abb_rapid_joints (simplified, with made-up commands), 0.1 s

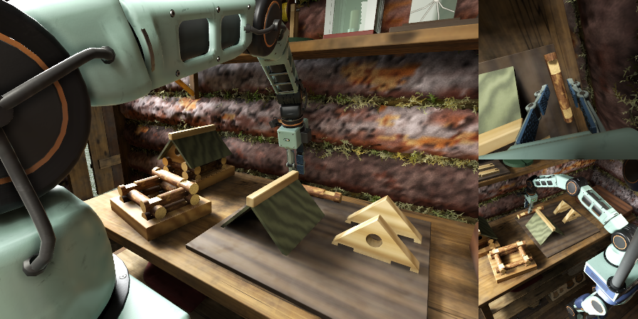R joints -4 69 11 47 -18 48 -72, 786 95 91, 30 -1 -95, 95 -3 30, 45. Torso joints 405. Base. Camera 3 -214 391, 78 55 -29, 57 -82 -1
MoveAbsJ [-3.8,69.0,11.3,47.1,-17.5,47.6,-72.1], v10, fine, tool0;
g_MoveTo 45.5;
Set_torso [404.9];
Set_base [0.0,0.0,0.0];

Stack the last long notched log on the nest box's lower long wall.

MoveAbsJ [-1.1,68.4,11.8,48.9,-17.5,46.1,-74.4], v200, fine, tool0;
Set_base [-0.2,-0.1,0.0];
